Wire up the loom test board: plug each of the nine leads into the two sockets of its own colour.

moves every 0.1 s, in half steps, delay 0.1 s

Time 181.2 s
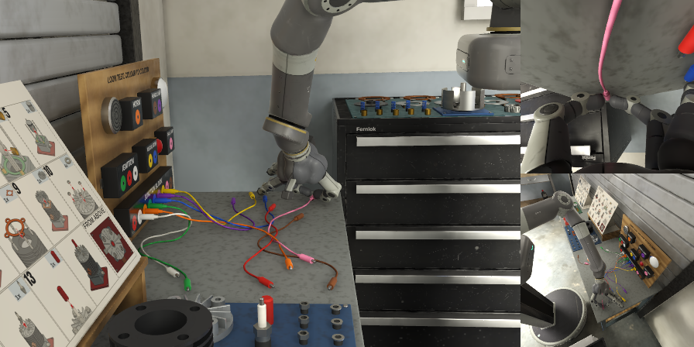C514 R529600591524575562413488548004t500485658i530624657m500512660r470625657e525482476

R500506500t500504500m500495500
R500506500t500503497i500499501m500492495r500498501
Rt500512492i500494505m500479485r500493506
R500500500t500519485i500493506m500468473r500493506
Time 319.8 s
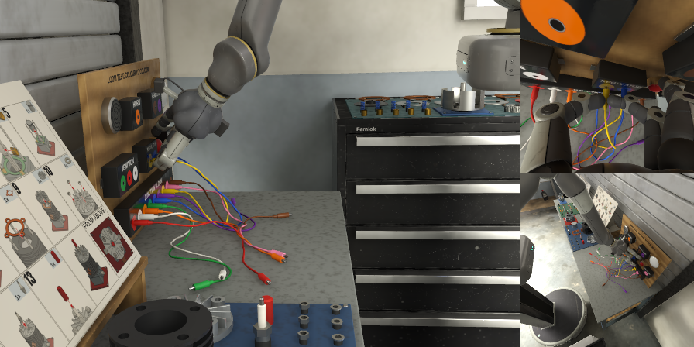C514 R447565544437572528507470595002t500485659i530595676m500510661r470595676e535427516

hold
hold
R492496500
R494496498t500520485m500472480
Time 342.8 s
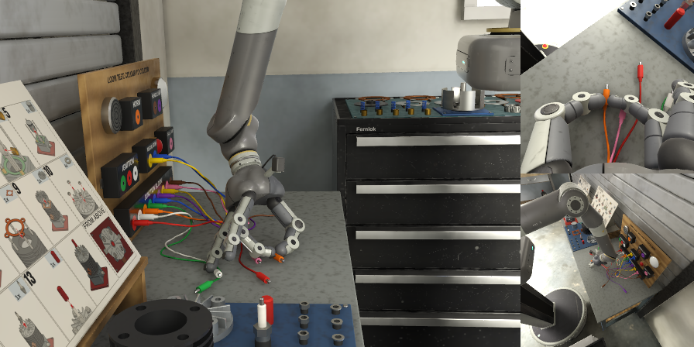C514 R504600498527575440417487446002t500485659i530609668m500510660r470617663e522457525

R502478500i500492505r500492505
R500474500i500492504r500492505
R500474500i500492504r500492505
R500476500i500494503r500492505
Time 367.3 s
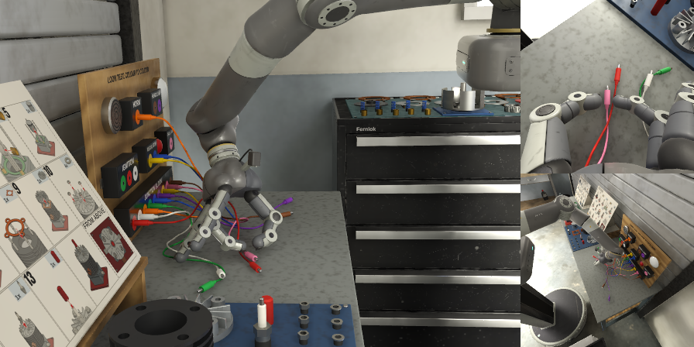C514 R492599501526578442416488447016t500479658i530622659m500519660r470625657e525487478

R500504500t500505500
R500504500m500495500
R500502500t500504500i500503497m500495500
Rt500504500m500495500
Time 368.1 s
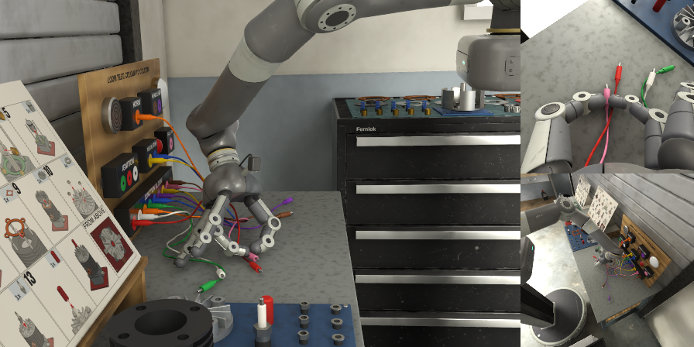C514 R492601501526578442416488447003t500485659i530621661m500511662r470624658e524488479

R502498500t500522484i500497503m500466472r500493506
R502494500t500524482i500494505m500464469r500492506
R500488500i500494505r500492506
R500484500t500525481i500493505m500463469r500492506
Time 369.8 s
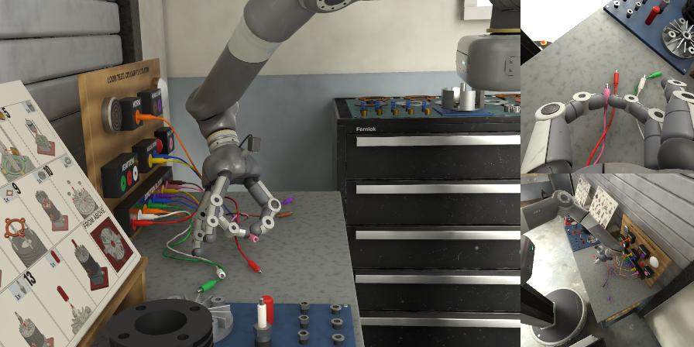C514 R493591501525578442416487447002t500485659i530598675m500511661r470594676e525480477

R535486538488518520500
R543490551488524522500
R543486567492532516500
R539482579494542510500e483476556
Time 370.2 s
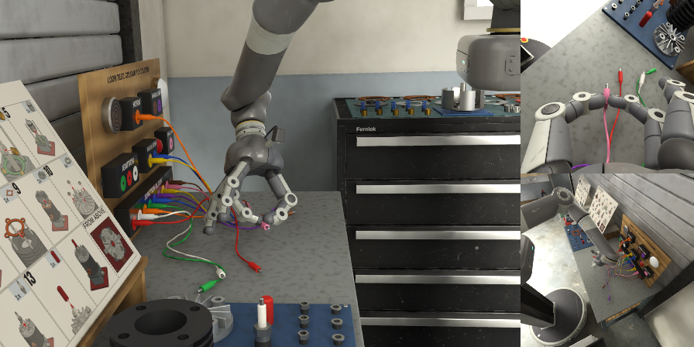C514 R501588511503575434412471463002t500485659i530595676m500511661r470594676e523475484

R527472590498552504500e483474570
R515466600498558500500e487462572
R505462600498562498500e491458574
R503464598498564498500e497454570
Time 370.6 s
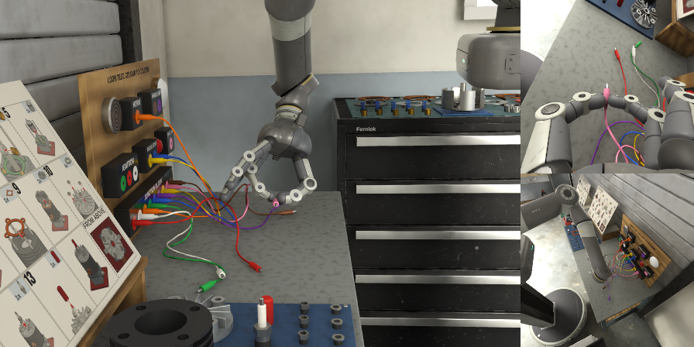C514 R505581531474573437405468502002t500485659i530595676m500511661r470594676e520467500

R499464592500562500500e501454556
R493468584500562500500e505458542
R471470578500562500500e508458524
R453476569500562500500e508468500
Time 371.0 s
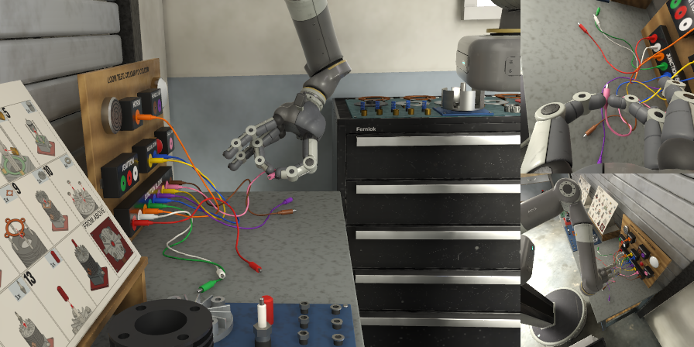C514 R503573552447573456418468547002t500485659i530595676m500511661r470594676e521457510

R437482561500562500500e508472478
R423484557502564502500e511476460
R417484557502564502500e511482446
R413482557502564500500e513486438
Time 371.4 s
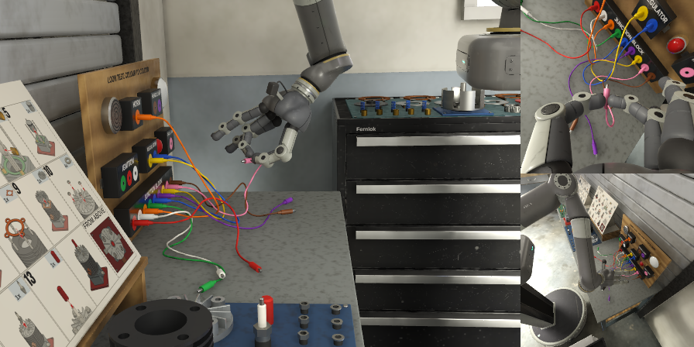C514 R488569567433572485449468580002t500485659i530595676m500511661r470594676e523452504

R407480559504562500500e511498434
R405480561506560502500e509510438
R411484553506550502500e505518454
R421490541506538502500e502508476
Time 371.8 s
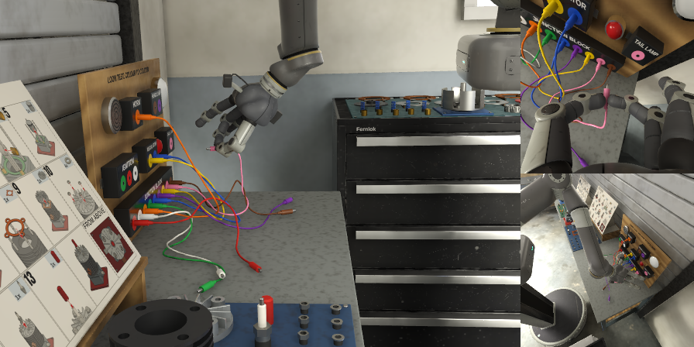C514 R469565581433572518490468594002t500485659i530595676m500511661r470594676e524453493

R434492529506526500500e502494500
R446496517504516500500e500498504
R460500505e498506500
R476502500502502500500e498508500
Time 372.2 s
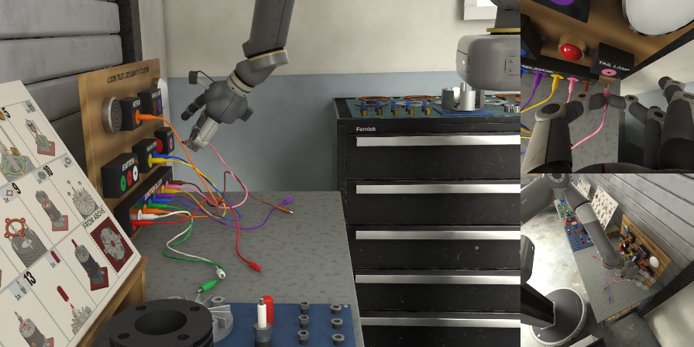C514 R456564588437571531506466594002t500485659i530595676m500511661r470594676e524452495

R488502500e500502498
R496500500
hold
hold
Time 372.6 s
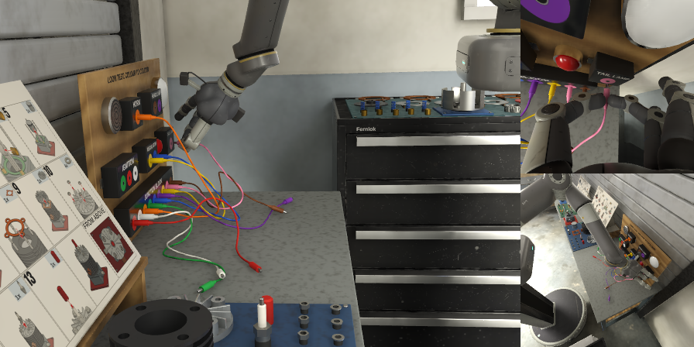C514 R454564588437571531507465593002t500485659i530595676m500511661r470594676e524452495

hold
hold
R498502502
R496502502
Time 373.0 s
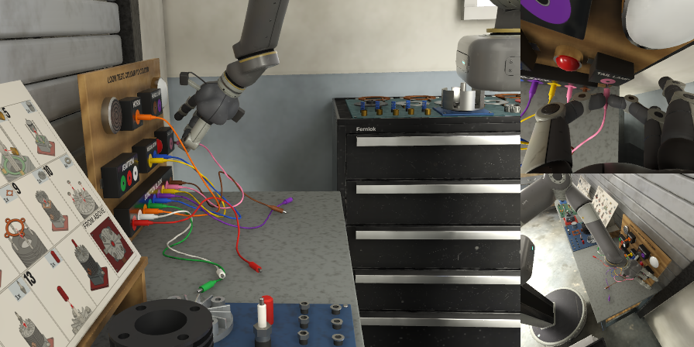C514 R454564588437571531507465593002t500485659i530595676m500511661r470594676e524453495

R494502502
R492500502e500492512
R492500500e502484516
R492498500e502488514
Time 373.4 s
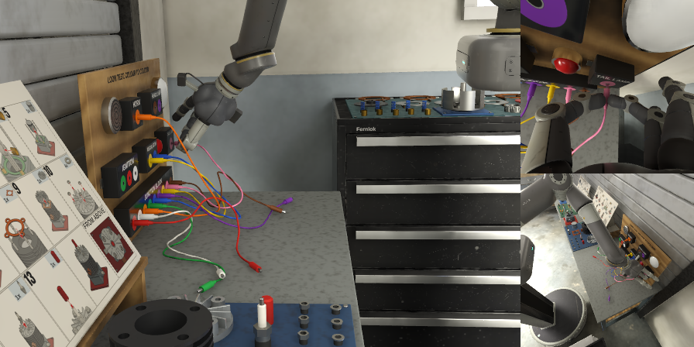C514 R452565588437571532507465593002t500485659i530595676m500511661r470594676e524451497

R492498500e500494508
R492498500e500498504
R492498502e500500502
R490498502e500500502
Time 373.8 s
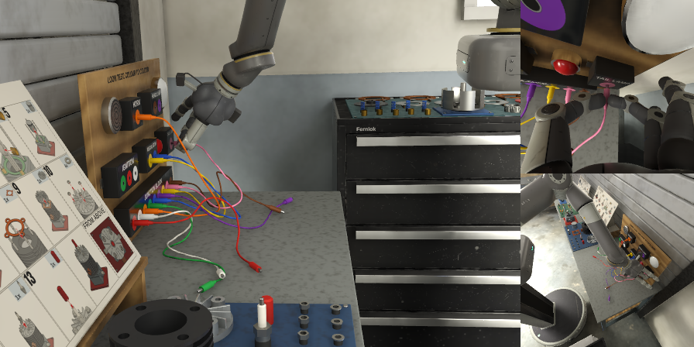C514 R452565589437571531507465593002t500485659i530595676m500511661r470594676e524451498

Re500498502
hold
hold
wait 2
R490496500
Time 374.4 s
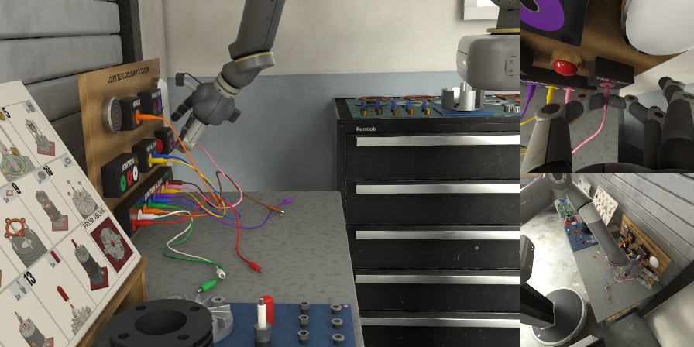C514 R452565589438571531507465593002t500485659i530595676m500511661r470594676e524450499

R488496500
hold
hold
R492496500
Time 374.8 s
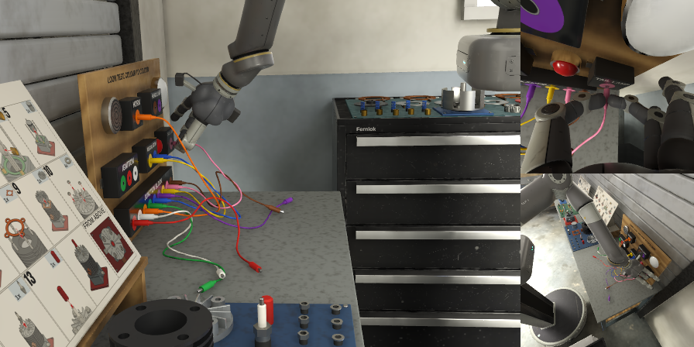C514 R451565589438572531507465593002t500485659i530595676m500511661r470594676e524450499

R494496498t500519487m500470478
Rt500507496m500489494
Rt500499500m500501500
Rt500498500m500502500
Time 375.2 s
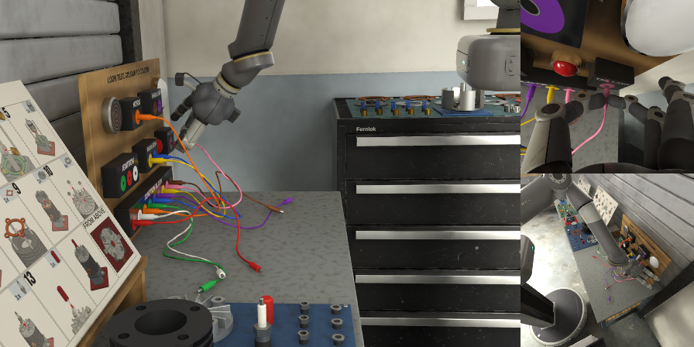C514 R451564589437571531507465593002t500485659i530595676m500511662r470594676e524450499

R496498500t500496500m500504500
Rt500495500m500505500
Rt500495499i500513493m500507499r500514493
Rt500497499i500520489m500505499r500520489
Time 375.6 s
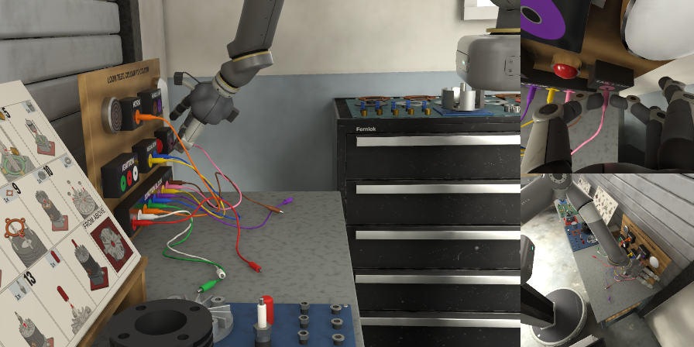C514 R451564589437571531507465593011t500481659i530597675m500515661r470597675e524450499

Rm500503499r500522486
Rt500500499i500517489r500516489
R500502500500500502500i500511491r500512491
R500508500500504510500i500509493r500508494
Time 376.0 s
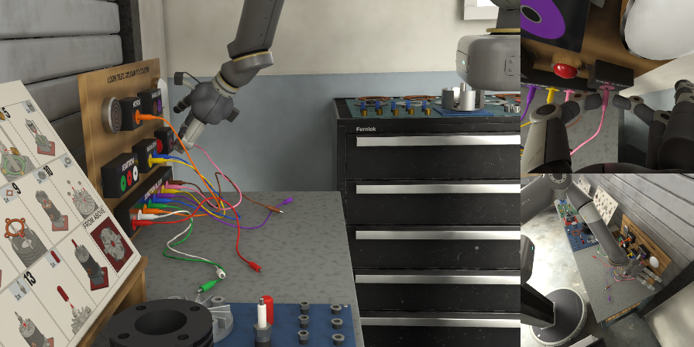C514 R451564589437571531507465593015t500480658i530621660m500518660r470621661e524450498

R498514502502506518500t500505500m500495500r500504496
R496516502502506518500i500504496
R496512504502506516500m500495500
R498506504t500504500m500495500
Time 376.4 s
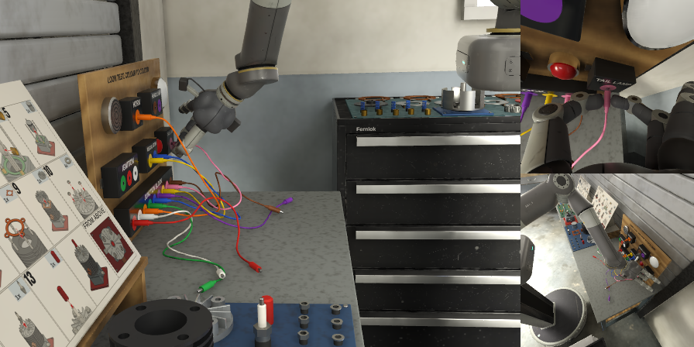C514 R450567589430562535516465593008t500483658i530622659m500515660r470620661e522458495

R498502502t500503498i500502498m500493496r500504497
Rt500511493i500500499m500480487r500501499
Rt500519486i500497503m500469475r500497502
Rt500520485i500494505m500467473r500492506
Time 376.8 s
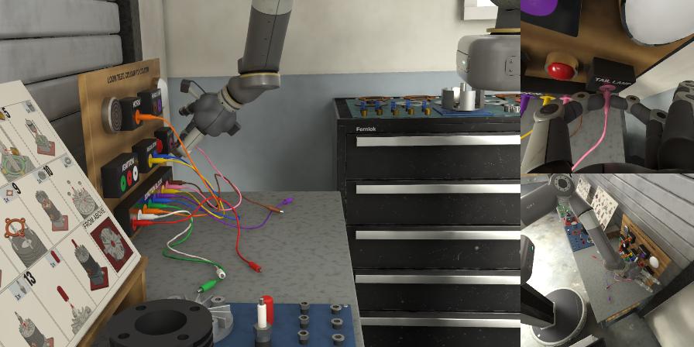C514 R450567589429561535516465592004t500485657i530618663m500512659r470620661e522459495

Rt500521486i500493505m500466474r500492506
Ri500493505r500492506
R498498500i500494504r500492505
R498496498t500516490m500473482r500495503
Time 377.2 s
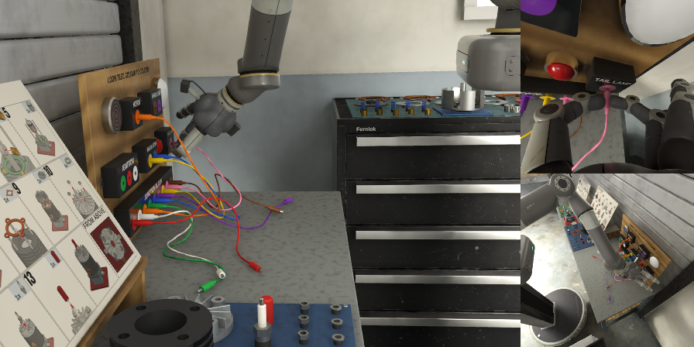C514 R450567589430561535516465592004t500485657i530611668m500512659r470611668e522459495

Rt500506497i500501499m500490495r500501499
Rt500499500i500503498m500501500r500506496
Rt500498500m500502500
Rt500496500m500503500
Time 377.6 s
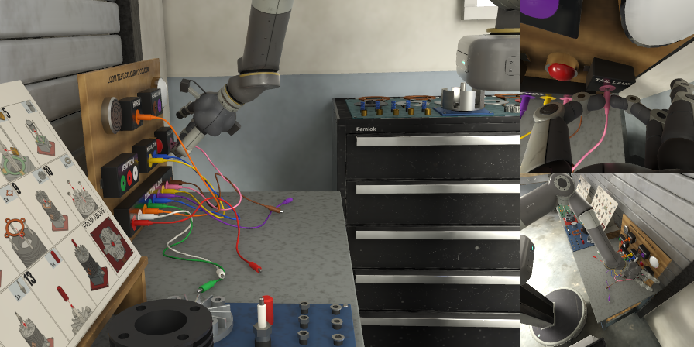C514 R450567589430561536516465592007t500484657i530612667m500514660r470613666e522459495

hold
Rm500502499
hold
Ri500503498m500501500r500503498
R502502502i500507494r500507495
R504504502t500504501i500511490m500497501r500511491
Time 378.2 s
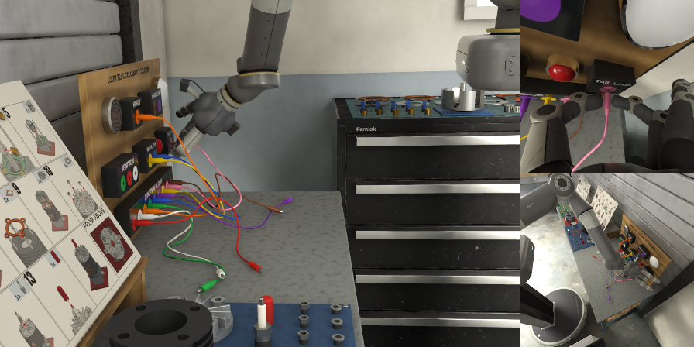C514 R449567589429561535516465592012t500481657i530615666m500517659r470615665e522459495

R502506502m500496500r500508493
Rt500504501m500495500
Rt500499500m500499500
Rt500507495i500504496m500487492r500497502
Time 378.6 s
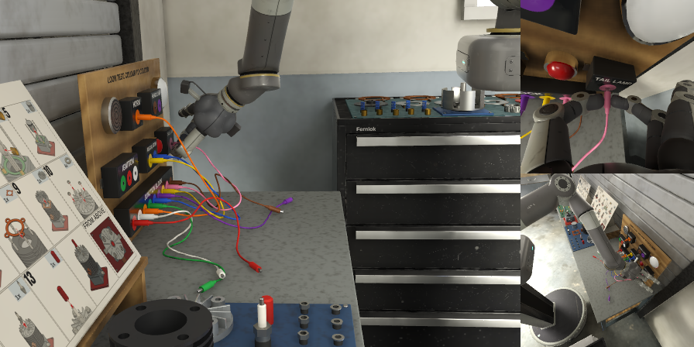C514 R450568589429561535516465592007t500484658i530619662m500515660r470624657e522459495

Rt500516490i500501499m500474482r500493506
Rt500522484i500497503m500466473r500492506
Rt500521486i500495504m500468476r500492506
Rt500521486i500494504m500467475r500492506
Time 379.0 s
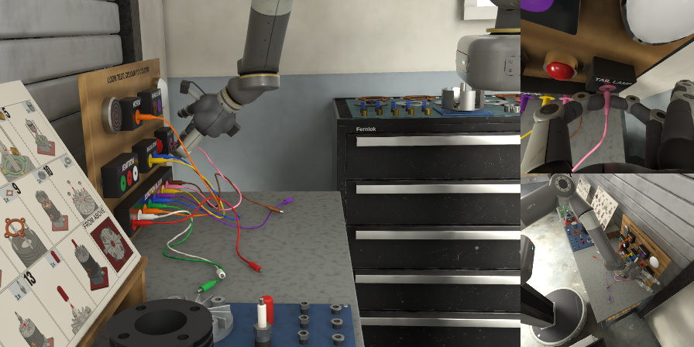C514 R449568589429561535516465592003t500486656i530616665m500512658r470617663e522459495

R502500500500500498500i500494504m500467476r500492505
R502498500498502484500i500495503r500492505e506464518
R500494498496506472500t500520487i500494504r500492505e513426546
R494490500498504478500i500493504r500492505e513432548
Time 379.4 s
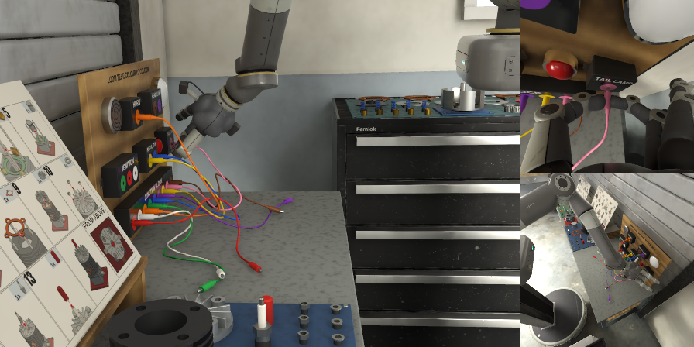C514 R450568589435567536515465592003t500486656i530609669m500513659r470608669e523452500

R488492502r500493504e508466534
R484496500r500492504e502490520
R482496500i500496502r500492504
R478498502
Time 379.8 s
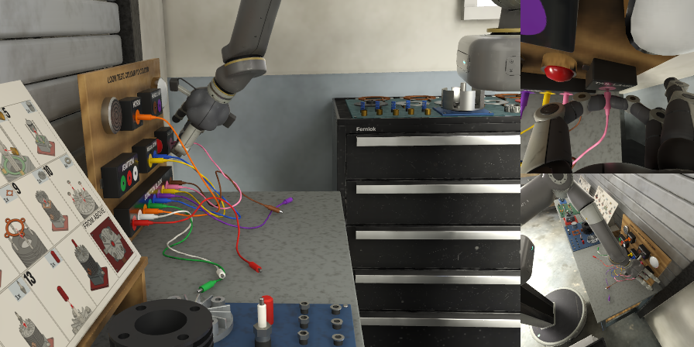C514 R449567589440572536513464592003t500486656i530602673m500513658r470599674e524448504

R476496504
R472496504i500497501
R468496504
Ri500497501
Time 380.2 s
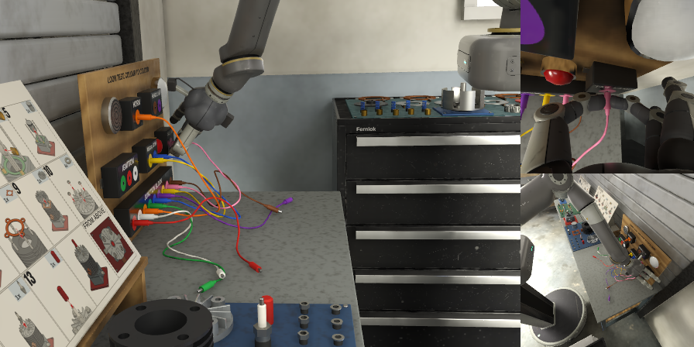C514 R448568590441572536513464592003t500486655i530598675m500513658r470595676e524448505

Ri500497501
R486496500
R496496500
R502496498
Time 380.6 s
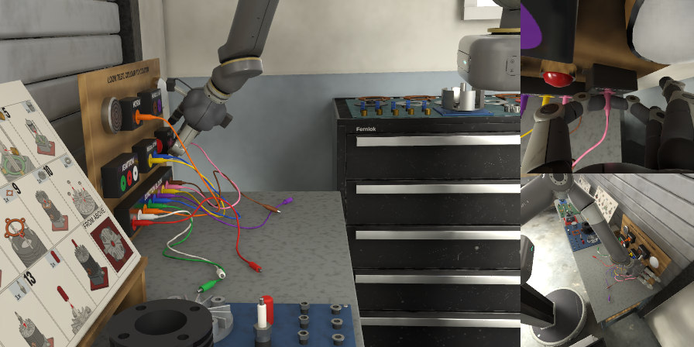C514 R448568590440572536513464592003t500486656i530595676m500512658r470595676e524448505

R504496498
R504498498
hold
hold
R498498500m500466474
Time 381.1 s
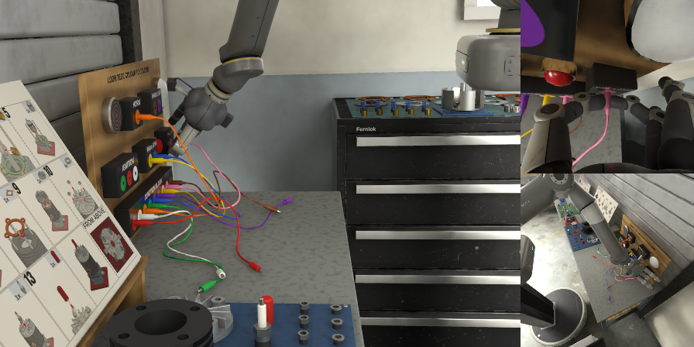C514 R448567590440572536513464592003t500486656i530595676m500513659r470595676e524447505

R492498500
R488498500
R486498500
hold
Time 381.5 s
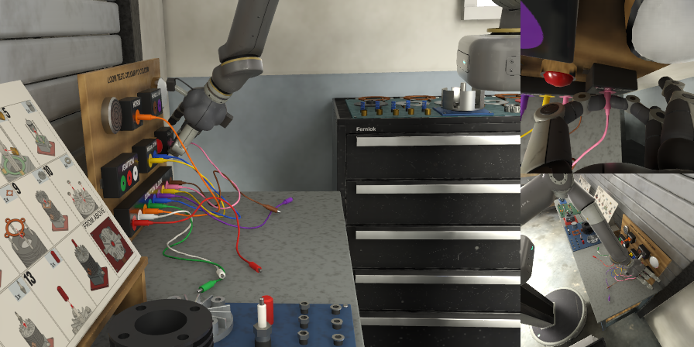C514 R448567590441572536513464592003t500486656i530595676m500512659r470595676e524447505

Rt500516490m500473482
R496496500t500505497m500489495
R502496500t500499500m500499500
R502498498t500498500m500501500
Rt500497500m500502500
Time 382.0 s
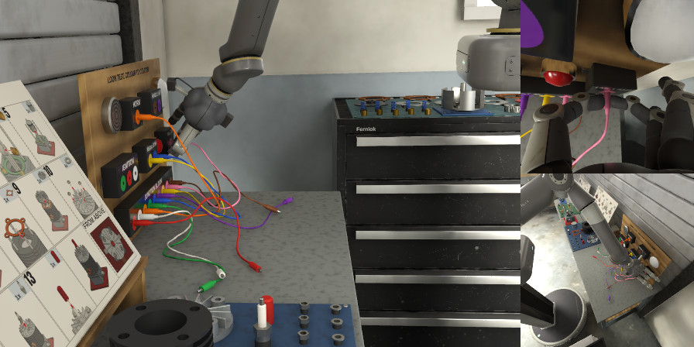C514 R448567590440571536513464592006t500484656i530595676m500514660r470595676e524447505

Rm500502499
R502498500t500498499
R508494498t500500499e502496490
R514486494
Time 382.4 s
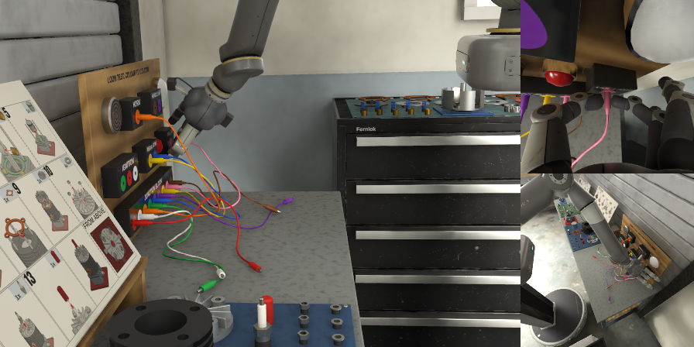C514 R449567589440572536513464592011t500482656i530595676m500516659r470595676e525446504

R526474488500498500500t500499501i500512494m500501501r500512494
R536466488500494500500t500498502i500520489m500502501r500520489
R546474489498476498500i500520488r500520488e518458516
R550486489496458496500t500498501i500516489r500516489e513464546
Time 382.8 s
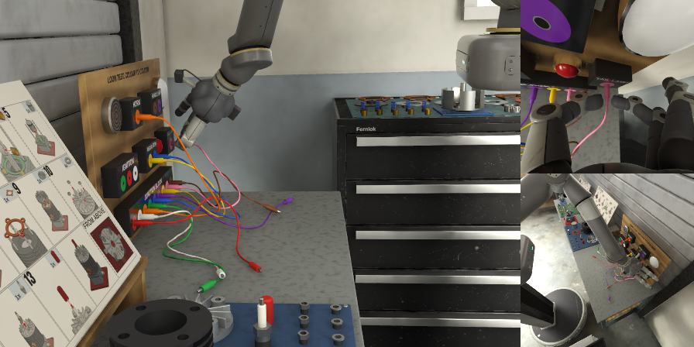C514 R455561587439571533509464593013t500481657i530609669m500517660r470608669e528439503

R554494493496444496500i500512491r500512491e509472574
R554500493494436496500m500501500r500509493e507482588
R552502493496432496500i500505496e505496590
R548502491498430496500i500502498r500502498e503508584
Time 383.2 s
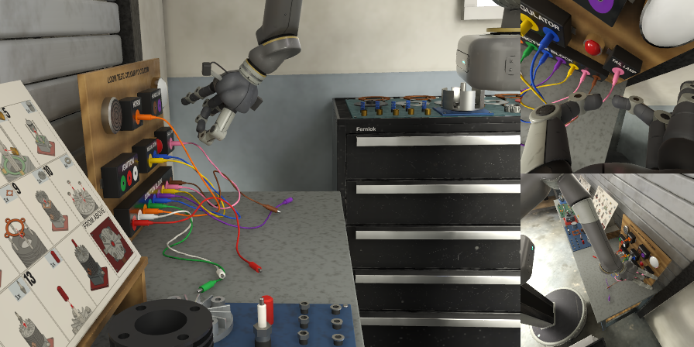C514 R466560584433574504468466589015t500480657i530623658m500518660r470624658e530435519

R546502493498428496500e499516576
R546504493500428496500e499524570
R544506495500430498500i500503498r500502498e499528564
R540506493500428498500r500503497e497534556
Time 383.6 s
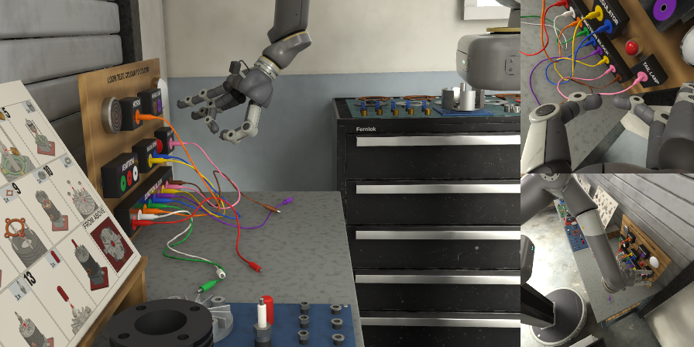C514 R476560581442576470427467560015t500480657i530622659m500518660r470622659e530439534

R538506492502428498500i500502498e495538548
R538510492502428498500e494540538
R536514490502428498500
R532516488502430498500r500504496
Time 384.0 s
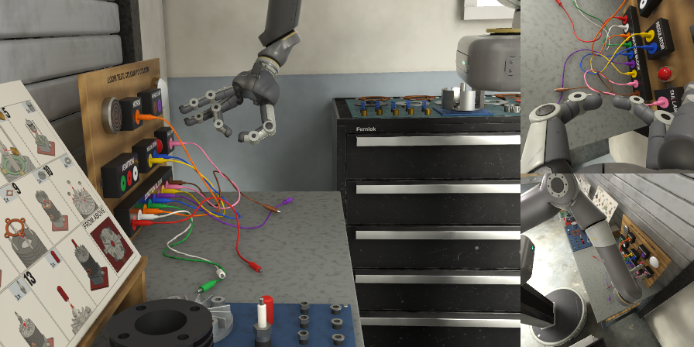C514 R485562578466577446406467512016t500480657i530625657m500518660r470622659e528448542

R530520486502430500500
R528524486504428500500
R526528482504428500500
R522532480502430500500e480552476
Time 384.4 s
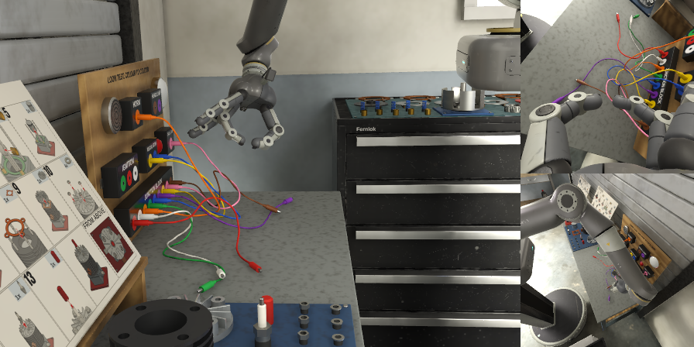C514 R493567575499579438414468460016t500480657i530625657m500518660r470622659e525457542

R520536480504430500500e476556464
R516540480506432500500e477554452
R512542478510436496500
R510542478516442494500
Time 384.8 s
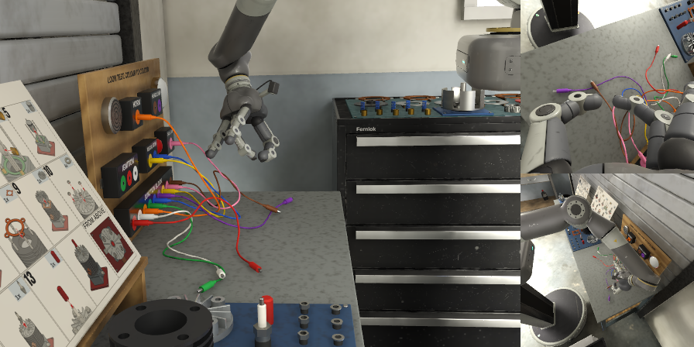C514 R498575571530581449447470421016t500480657i530625657m500518660r470622659e520469532

R508540478520448494500
R506536482520456496500
R504530486518466498500
R502524488514476498500
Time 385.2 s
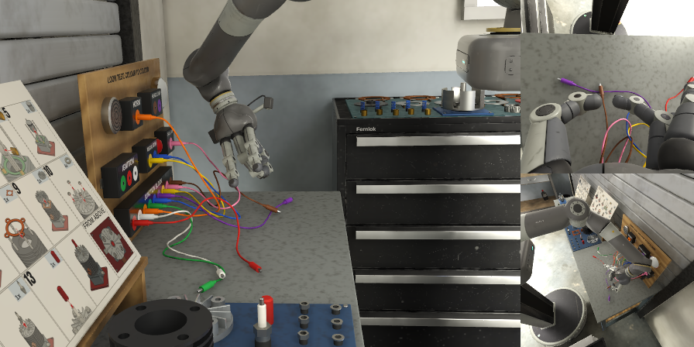C514 R500584567547584475479483404016t500480657i530624657m500518660r470622659e518477514

R502522490508484498500
R502516494504492500500
R502510496
hold
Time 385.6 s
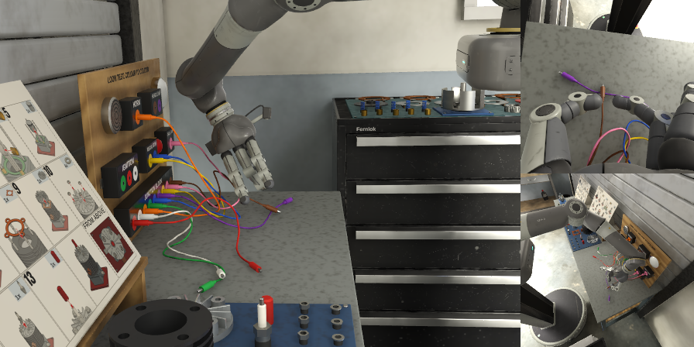C514 R500588566550585484489488401016t500480657i530624657m500518660r470622659e518480509

R500500500
hold
hold
R504508502496500500500
R508520502490498498500
